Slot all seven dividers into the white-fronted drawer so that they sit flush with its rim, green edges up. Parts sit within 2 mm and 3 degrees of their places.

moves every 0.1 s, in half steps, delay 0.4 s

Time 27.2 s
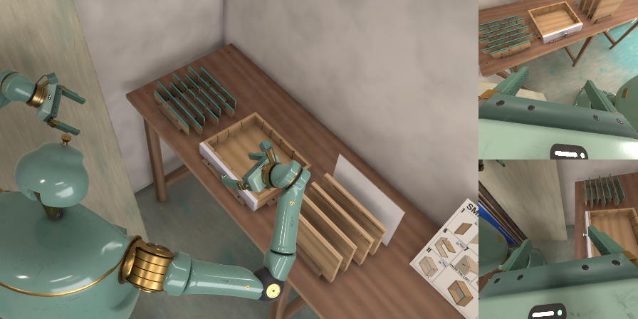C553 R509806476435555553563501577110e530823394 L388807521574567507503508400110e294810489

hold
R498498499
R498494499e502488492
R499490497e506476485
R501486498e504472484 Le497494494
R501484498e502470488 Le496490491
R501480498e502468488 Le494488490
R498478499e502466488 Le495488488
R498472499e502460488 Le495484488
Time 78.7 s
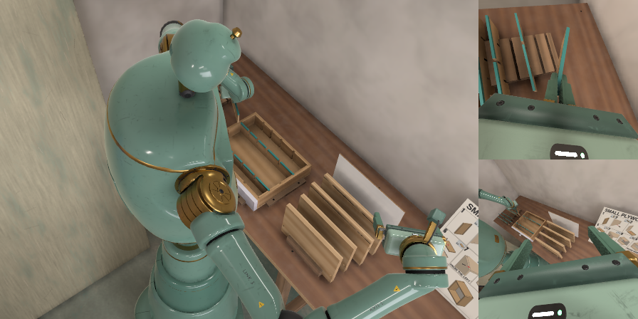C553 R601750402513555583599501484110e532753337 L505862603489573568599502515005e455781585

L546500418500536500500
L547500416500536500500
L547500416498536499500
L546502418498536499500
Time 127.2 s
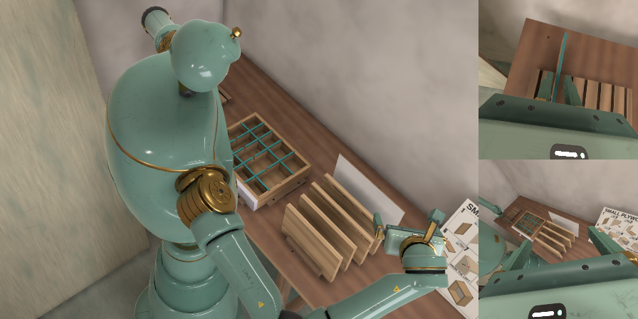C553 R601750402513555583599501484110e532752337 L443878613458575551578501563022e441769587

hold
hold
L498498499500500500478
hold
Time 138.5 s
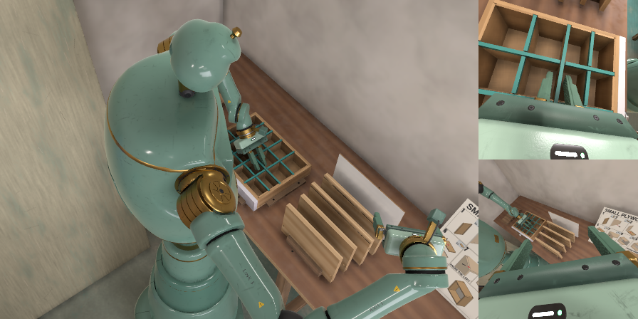C553 R601750402513555583599501484110e532752337 L533882533541576450421501438022e478779587

L477428533500480500540
L474436538500476500539
L473448540498474499500
L477462537498478499500
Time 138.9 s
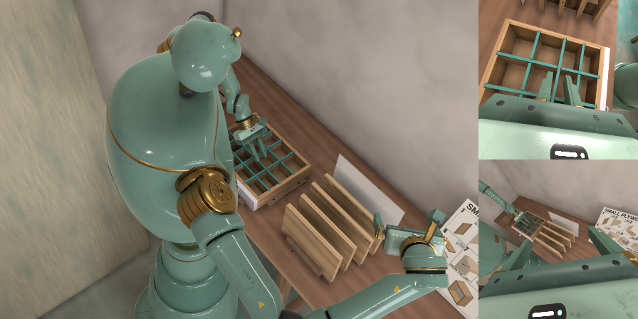C553 R601750402513555583599501484110e532752337 L531868536543576452425502434022e474766593

L481474530500482500500
L488484521500488500500
hold
hold
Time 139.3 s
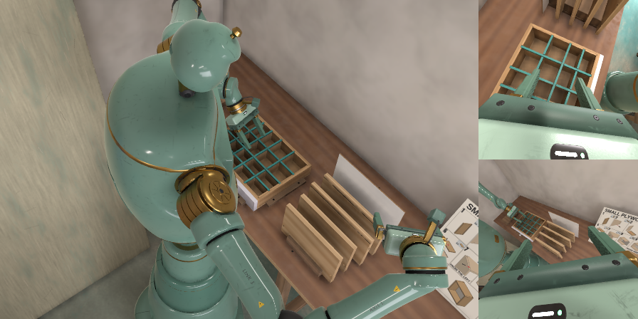C553 R601750402513555583599501484110e532752337 L525855544551576461438501422070e461756596

L500500500
hold
hold
hold
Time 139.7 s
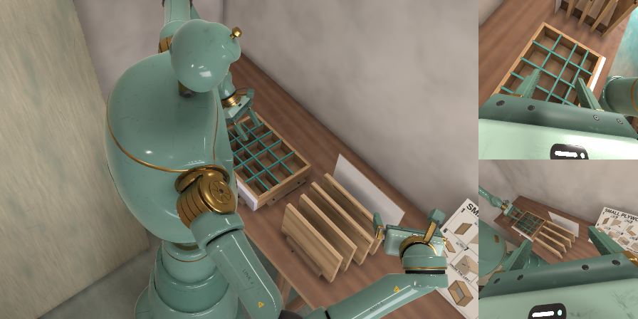C553 R601750402513555583599501484110e532752337 L523852548554576464444501417070e458753597

hold
hold
hold
hold
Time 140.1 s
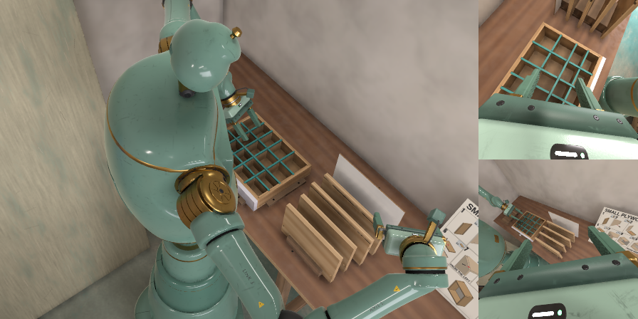C553 R601750402513555583599501484110e532752337 L523852548554576464444501417070e458753597

hold
hold
hold
hold
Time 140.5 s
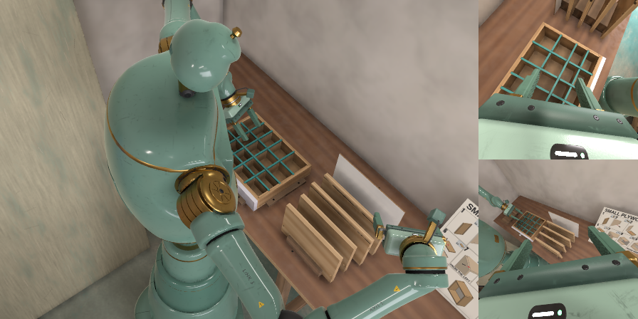C553 R601750402513555583599501484110e532752337 L523852548554576464444501417070e458753597

done
